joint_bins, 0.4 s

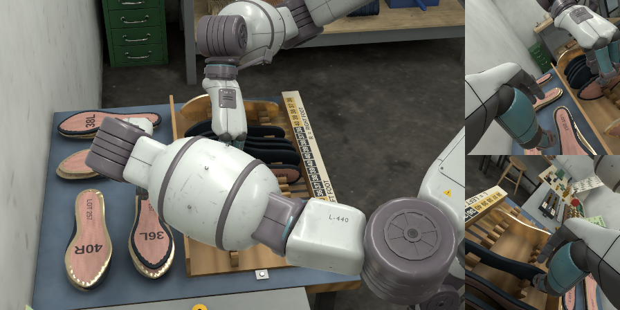R joints 64 27 -47 114 65 -79 -30, 597 54 93, 13 3 -99, 1 100 3, 24, tips 21 35 153, 30 79 154, 6 78 154. L joints 90 43 -68 83 115 -67 -62, 761 122 144, -1 -21 -98, 0 98 -21, 71, tips 22 -13 153, 30 -103 154, 5 -104 154. Torso joints 478. Base. Camera 712 1062 993, -10 -75 -66, -99 12 1

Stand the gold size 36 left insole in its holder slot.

138 134 144 132 153 119 128 77 128 127 128 128 130 128 128 130 128 138 97 112 117 104 135 151 152 128 128 128 128 128 128 128 128 128 129 128 128 128
